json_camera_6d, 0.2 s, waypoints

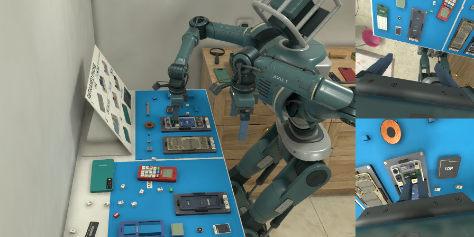R -8 -11 1757, -3 82 57, -7 -57 82, 15. L 177 16 1232, -3 82 57, -8 -57 82, 110. Base. Camera 1032, 3 -82 -57
{"right": {"position": [-0.008, -0.011, 1.757], "rotation": [-0.997, 0.015, -0.081, -0.075, -0.570, 0.818], "gripper": 0.015}, "left": {"position": [0.177, 0.016, 1.232], "rotation": [-0.996, 0.023, -0.084, -0.082, -0.573, 0.815], "gripper": 0.110}, "base": [0.000, 0.000, 0.000]}

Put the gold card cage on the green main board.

{"right": {"position": [-0.008, -0.012, 1.758], "rotation": [-0.996, 0.018, -0.088, -0.082, -0.575, 0.814], "gripper": 0.012}, "left": {"position": [0.177, 0.016, 1.232], "rotation": [-0.996, 0.023, -0.084, -0.082, -0.572, 0.816], "gripper": 0.110}, "base": [0.000, 0.000, 0.000]}
